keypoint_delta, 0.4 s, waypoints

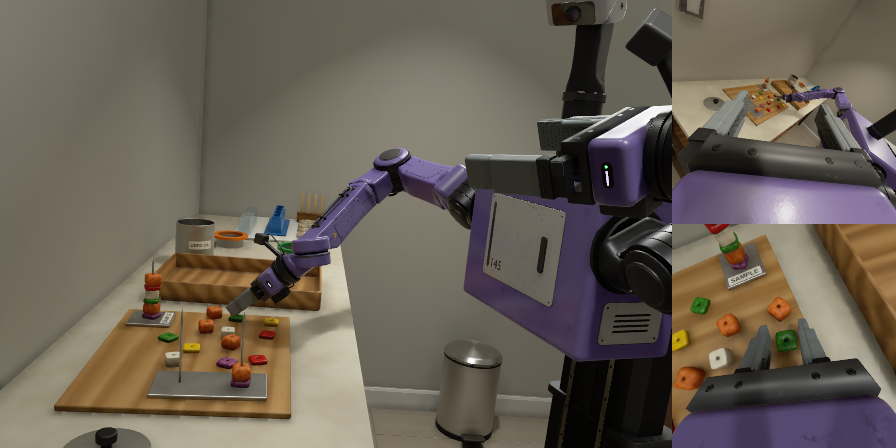R -182 435 1248, -74 67 11, 14 0 99, 39. L 164 22 527, -59 9 80, 74 -33 59, 94. Base. Camera 481, 2 19 98, 100 -8 0

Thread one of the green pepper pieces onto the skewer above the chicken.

R500513500502501507500501491 L500500500 B500500500
